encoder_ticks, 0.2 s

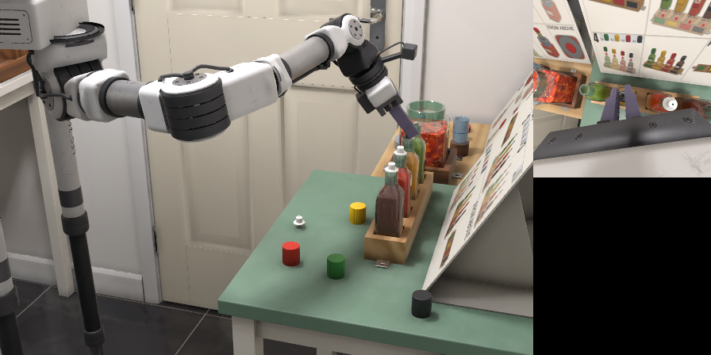R joints 40 97 -83 106 -111 73 56, 838 144 179, 56 14 -81, 23 -97 -1, 11. Torso joints 581. Base. Camera 892 -1272 712, -21 89 -41, 98 22 -3
2502,3147,1100,3250,789,2883,2689,11,581,0,0,2048

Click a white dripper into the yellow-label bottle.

2502,3148,1102,3247,793,2885,2685,28,582,0,0,2048
